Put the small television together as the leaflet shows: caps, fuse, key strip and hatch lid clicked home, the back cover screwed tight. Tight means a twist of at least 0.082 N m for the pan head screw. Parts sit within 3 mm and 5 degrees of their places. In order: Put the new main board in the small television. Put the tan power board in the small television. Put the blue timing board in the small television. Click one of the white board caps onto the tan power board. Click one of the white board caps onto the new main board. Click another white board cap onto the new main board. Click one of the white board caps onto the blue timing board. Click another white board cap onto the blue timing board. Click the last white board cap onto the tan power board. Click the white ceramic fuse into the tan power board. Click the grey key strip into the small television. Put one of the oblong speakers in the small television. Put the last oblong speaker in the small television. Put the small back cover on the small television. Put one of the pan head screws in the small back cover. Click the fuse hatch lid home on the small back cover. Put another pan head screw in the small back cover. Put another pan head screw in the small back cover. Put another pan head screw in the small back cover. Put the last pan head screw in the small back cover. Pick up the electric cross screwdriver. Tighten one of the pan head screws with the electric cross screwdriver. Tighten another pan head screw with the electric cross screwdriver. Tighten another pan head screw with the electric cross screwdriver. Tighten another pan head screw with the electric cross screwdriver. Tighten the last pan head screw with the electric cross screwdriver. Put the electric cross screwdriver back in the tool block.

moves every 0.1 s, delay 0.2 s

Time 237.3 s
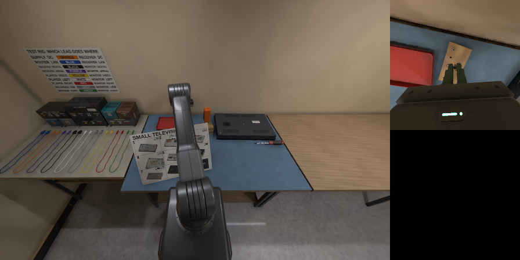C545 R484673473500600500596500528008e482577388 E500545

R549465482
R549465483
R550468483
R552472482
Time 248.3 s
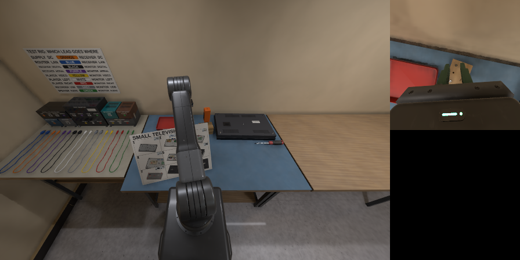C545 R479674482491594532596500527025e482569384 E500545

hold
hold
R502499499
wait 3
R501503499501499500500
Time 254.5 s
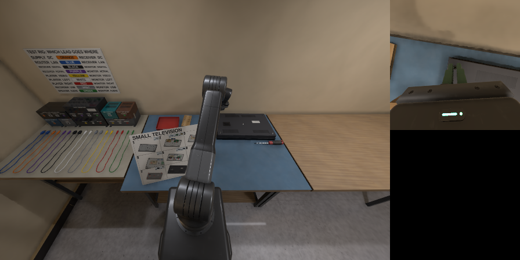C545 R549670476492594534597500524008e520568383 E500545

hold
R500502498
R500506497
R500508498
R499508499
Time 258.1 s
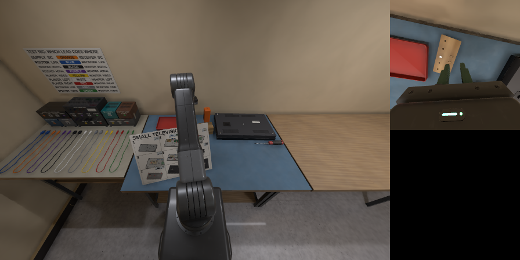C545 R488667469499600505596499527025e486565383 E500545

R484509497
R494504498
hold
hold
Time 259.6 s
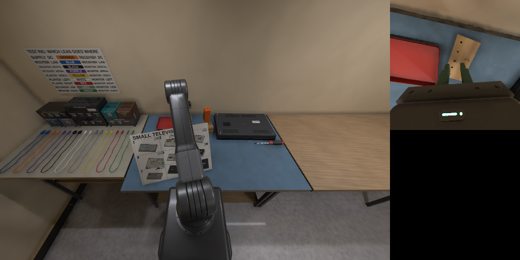C545 R478675468500600500596500527025e478573386 E500545

R500518499
R500515499
R501509499
R501505499
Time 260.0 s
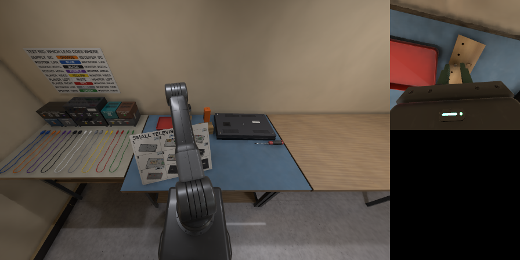C545 R478683468500600500596500528025e478577387 E500545

hold
hold
R500499499500500500475
hold
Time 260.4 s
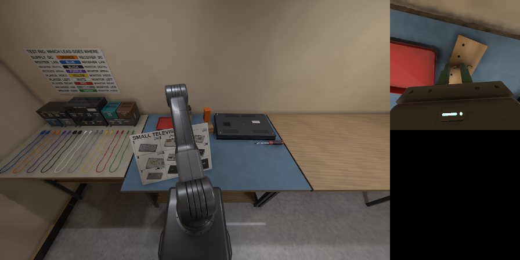C545 R478686468500600500596500528025e478579388 E500545

hold
hold
hold
hold
hold
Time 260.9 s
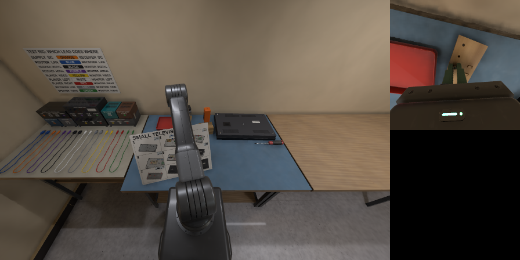C545 R478686468500600500596500528008e477579388 E500545

hold
R501495499
R501490499
R500484499
R500481499
R500483499
R501489499
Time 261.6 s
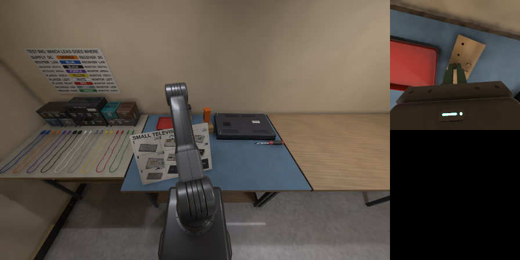C545 R478681468500600500596500528008e478575387 E500545

R501494500
R500497500
R500499499
hold
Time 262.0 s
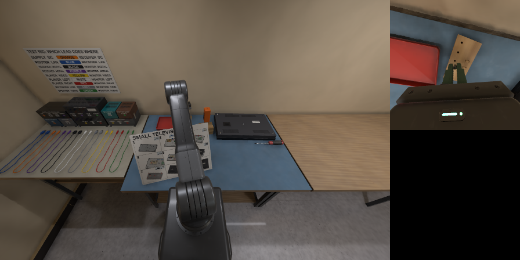C545 R478677468500600500596500528008e478574386 E500545

R501498499
R506495499
R512491499
R523484500500501500500
R534478500
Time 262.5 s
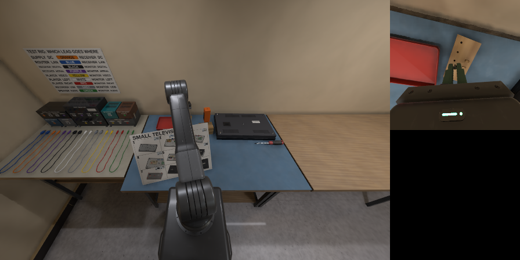C545 R479676468501600500596499528008e479573386 E500545

R544473500
R551470501500501500500
R557474501
R559480501500501500500
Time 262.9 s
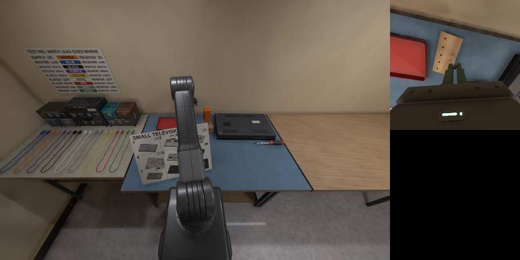C545 R493667468500600500596500527008e486568385 E500545

R561489501
R562496500500501500500
R561503500500502500500
R559508501
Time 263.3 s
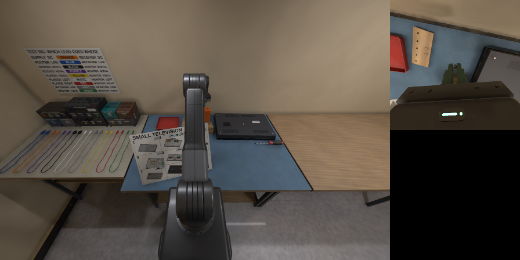C545 R519658469500600500597500526008e500566384 E500545

R551512501500501499500
R541514500
R528510500
R516506500
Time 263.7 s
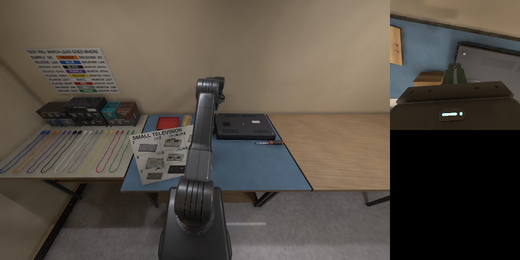C545 R544662469500600499597500524008e514574387 E500545

R507502499
hold
hold
hold
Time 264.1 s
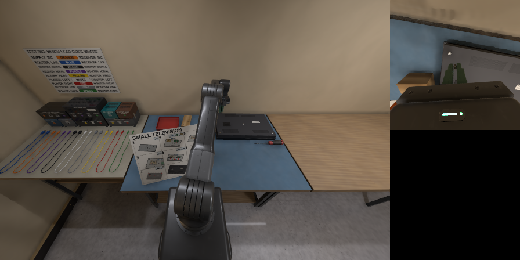C545 R553665469500600500597500524008e519579388 E500545

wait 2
R498500499
hold
R498499499
hold
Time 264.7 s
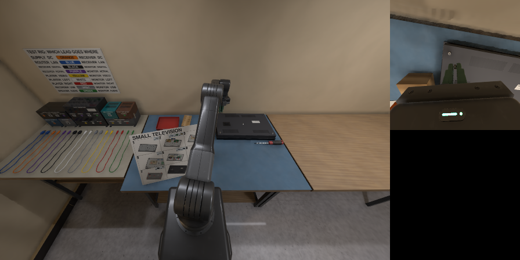C545 R553666469500600500597500524008e519578388 E500545

hold
B500499500
B500494500
B501486500
B501476500
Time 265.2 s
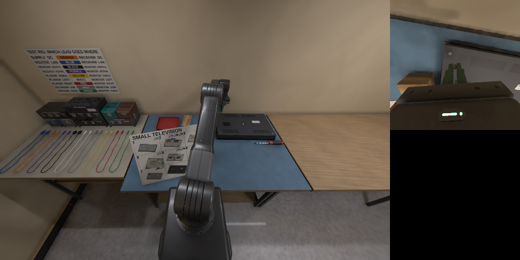C545 R553666469500600500597500524008e519578388 E500545

B501466500
B501457500
B502449500
B502443500
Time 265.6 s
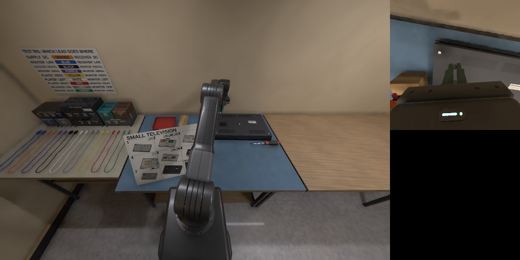C545 R553666469501600500597499524008e519578388 E500545

B502439500
B502436500
B503435500
B503435500
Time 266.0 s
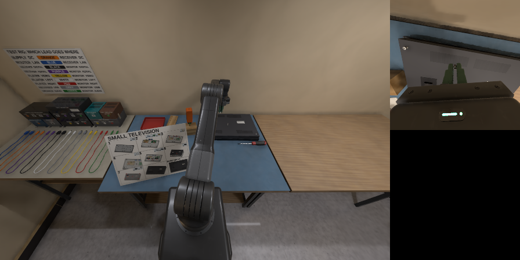C545 R553666469500600500597500524008e519578388 E500545

B502436500
B502439500
B502444500
B502451500
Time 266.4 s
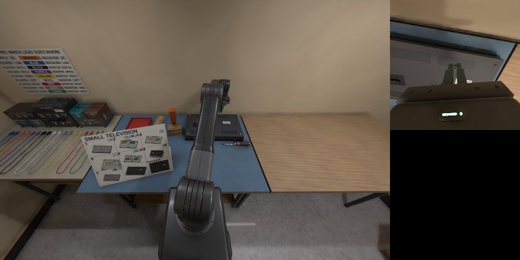C545 R553666469500600500597500524008e518578388 E500545

B501458500
B501466500
B501476500
B501486500
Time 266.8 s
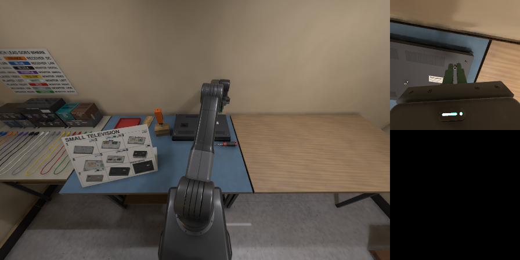C545 R552666469500600500597500524008e518578388 E500545

hold
hold
hold
hold
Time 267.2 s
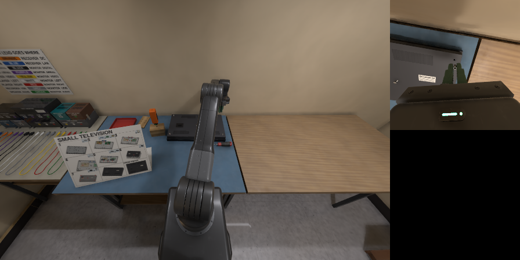C545 R552666469500600500597500524008e518578388 E500545

R500505499
R500510499
R500512499
R500511499
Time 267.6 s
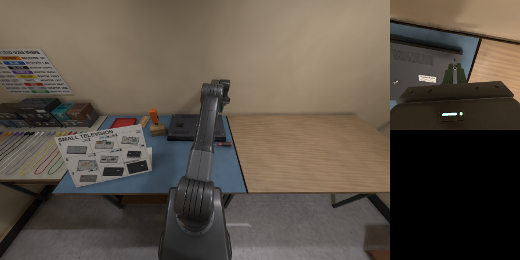C545 R552667470500600500597500524008e519580388 E500545

hold
R499501499
hold
hold
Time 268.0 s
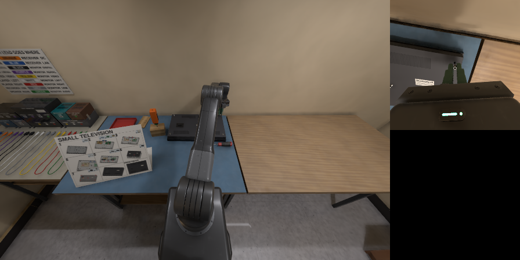C545 R553671469500600500597500524008e519581389 E500545

R500503499
R499506499501500500500
R499507499
R499507499
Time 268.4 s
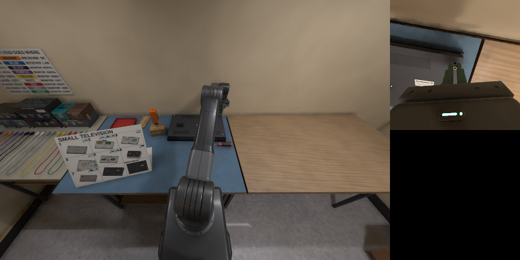C545 R553672470500600500597500524008e519582389 E500545

R499507499
R500505500
R500502499
hold
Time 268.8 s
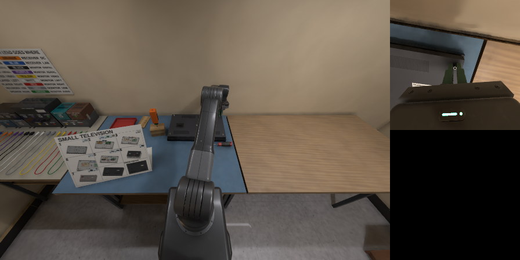C545 R552676469500600500597500524008e519583389 E500545

hold
R500501499500500500514
R500501499500500500510
hold
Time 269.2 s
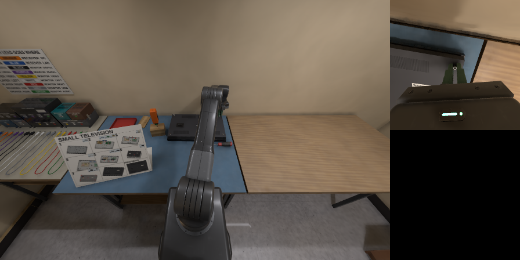C545 R553676470500600500597500524008e519583390 E500545

hold
hold
hold
hold
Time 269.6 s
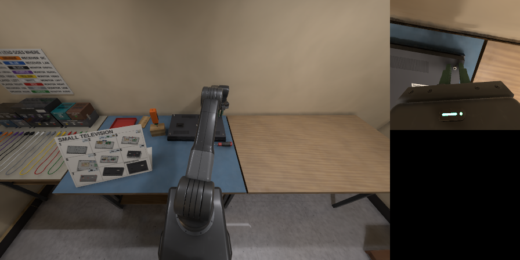C545 R553677470500600500597500524018e519584390 E500545

hold
R499492499
R498484499500500500540
R494474498500498500500
R487466495500495500500
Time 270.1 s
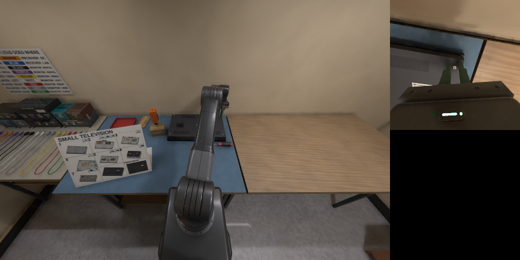C545 R553674469500600500597500524018e519583389 E500545

R471462490500490499500
R457463486500485499500
R450464484500482500500
R450464484500481500500
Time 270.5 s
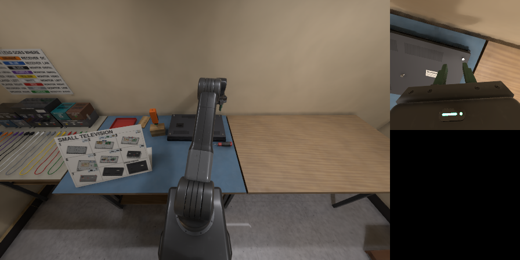C545 R540658466501600501593499538057e511566384 E500545

R450464484499481500500
R449464484499481500500
R449465484500481500500
R449466483500482501500
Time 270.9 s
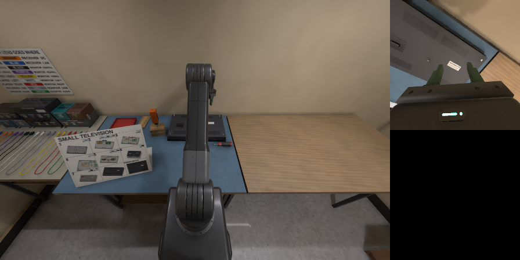C545 R521644461501600500580499560058e503554377 E500545

R448469483499482501500
R446474483499481500500
R443480482500480500500
R441485481500480500500
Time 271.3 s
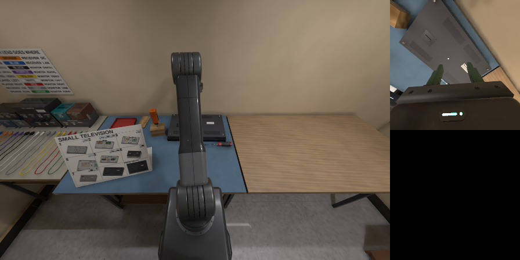C545 R498630454500600500559499581058e491542367 E500545

R441490481500481500500
R441495482500482501500
R440498481499482501500
R440499481499481500500
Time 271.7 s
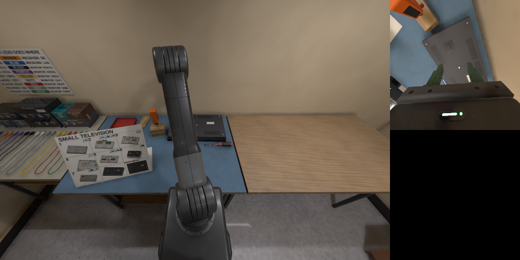C545 R468625445500600501529499596058e477535358 E500545

R440499481500481500500
R442500481500482501500
R450504484500484501500
R460508487500486500500
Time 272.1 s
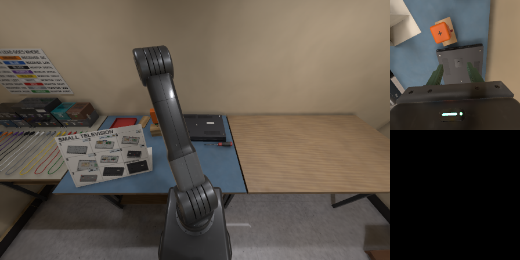C545 R444624439501600500504500600058e468535354 E500545

R473508490500491500500
R485506494500495501500
R494502497500497501500
hold
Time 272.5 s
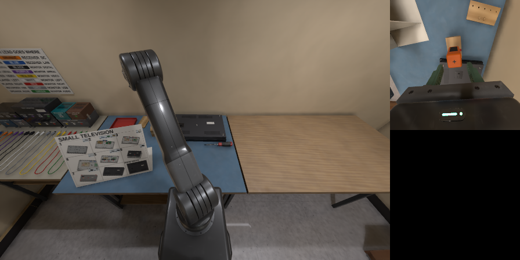C545 R428628434501600500486500599058e460537352 E500545

hold
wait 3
R503499499
hold
hold
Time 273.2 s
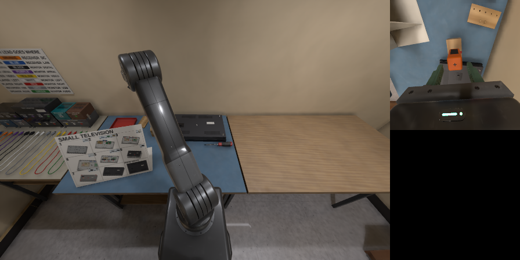C545 R427628434500600500484500599058e459538352 E500545

hold
R501504499
R501510498
R502519498
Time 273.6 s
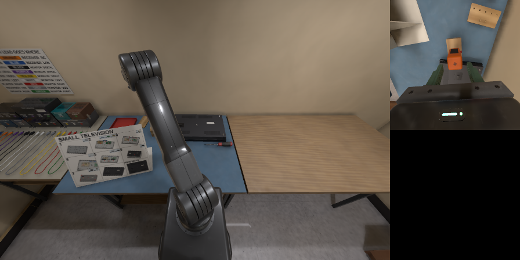C545 R428628434500600500484500599058e459538352 E500545

R501526499
R501532499
R501533499
R501528499
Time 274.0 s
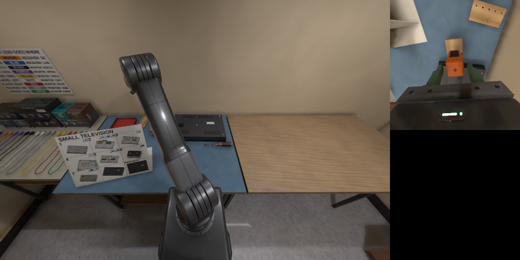C545 R428638434500600500484500599058e458540354 E500545

R501522499
R501514499
R501507499
R501502499
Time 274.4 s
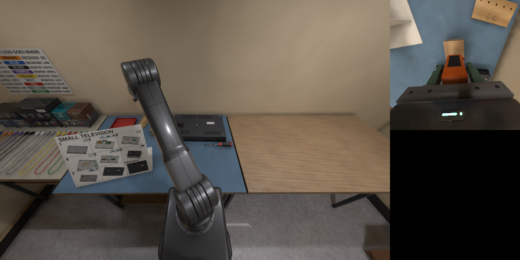C545 R428651433500600500484500599058e455545358 E500545

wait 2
R501499499500500500460
R501499499500500500460
R501499499500500500460
hold
